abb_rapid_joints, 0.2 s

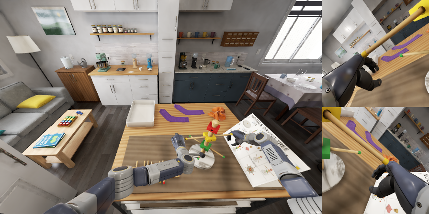R joints 65 56 -70 47 79 -44 -41, 581 -505 1046, 9 1 -100, 99 11 9, 26, tips 15 26 125, 24 67 125, 7 67 125, -10 40 66, -21 39 60. L joints -22 43 -67 51 -32 -72 99, 574 -122 1059, 53 6 -85, -84 -9 -53, 26, tips 15 -27 125, 24 -67 125, 6 -67 125, -10 -40 66, -21 -39 59. Torso joints 836. Base. Head 0 37. Camera 121 -3 1711, 79 0 -61, 0 -100 0
T_ROB_R: MoveAbsJ [65.3,56.2,-70.0,47.0,78.6,-44.5,-40.6], vmax, fine, tool0;
T_ROB_R: g_MoveTo 25.8;
T_ROB_R: Set_thumb [14.9,26.3,124.6];
T_ROB_R: Set_index [23.7,66.6,124.9];
T_ROB_R: Set_middle [6.5,67.4,125.1];
T_ROB_R: Set_ring [-9.6,40.1,65.9];
T_ROB_R: Set_little [-21.1,38.8,59.7];
T_ROB_L: MoveAbsJ [-21.5,43.4,-66.9,51.4,-31.8,-71.8,98.8], vmax, fine, tool0;
T_ROB_L: g_MoveTo 25.7;
T_ROB_L: Set_thumb [14.8,-26.6,124.7];
T_ROB_L: Set_index [23.7,-67.2,125.5];
T_ROB_L: Set_middle [6.3,-67.3,125.5];
T_ROB_L: Set_ring [-9.9,-39.9,66.0];
T_ROB_L: Set_little [-21.4,-39.0,59.4];
Set_torso [836.4];
Set_base [0.0,0.0,0.0];
Set_head [0.0,37.2];

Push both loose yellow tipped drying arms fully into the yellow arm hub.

T_ROB_R: MoveAbsJ [65.9,55.6,-70.7,48.9,77.2,-44.3,-38.8], vmax, fine, tool0;
T_ROB_R: Set_thumb [15.0,25.8,124.6];
T_ROB_R: Set_index [23.6,67.1,125.0];
T_ROB_R: Set_middle [6.5,67.5,125.0];
T_ROB_R: Set_ring [-9.7,40.0,65.7];
T_ROB_R: Set_little [-21.3,39.3,59.3];
T_ROB_L: MoveAbsJ [-23.8,44.4,-66.1,49.1,-31.0,-72.1,99.5], vmax, fine, tool0;
T_ROB_L: g_MoveTo 25.8;
T_ROB_L: Set_thumb [14.9,-27.2,124.7];
T_ROB_L: Set_index [23.7,-67.3,125.5];
T_ROB_L: Set_middle [6.3,-67.0,125.5];
T_ROB_L: Set_ring [-9.9,-40.0,65.6];
T_ROB_L: Set_little [-20.7,-39.1,58.9];
